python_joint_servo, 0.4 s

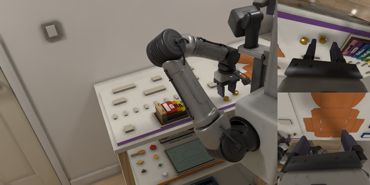R joints 164 49 -133 89 -48 111 -150, 402 -372 273, 0 0 -100, 0 -100 0, 94. L joints 146 13 -109 126 138 -61 81, 273 -9 56, 0 0 -100, 18 98 0, 42. Torso joints 86. Base. Camera -381 684 684, 78 -33 -53, -48 -86 -16
right.servo_j([2.861, 0.853, -2.320, 1.556, -0.837, 1.930, -2.616])
right.gripper.move(0.094)
left.servo_j([2.546, 0.221, -1.899, 2.202, 2.403, -1.066, 1.407])
left.gripper.move(0.042)
torso.move(0.086)
base.move(0.000, 0.000, 0.000)

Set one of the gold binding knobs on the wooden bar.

left.servo_j([2.543, 0.218, -1.902, 2.202, 2.398, -1.062, 1.409])
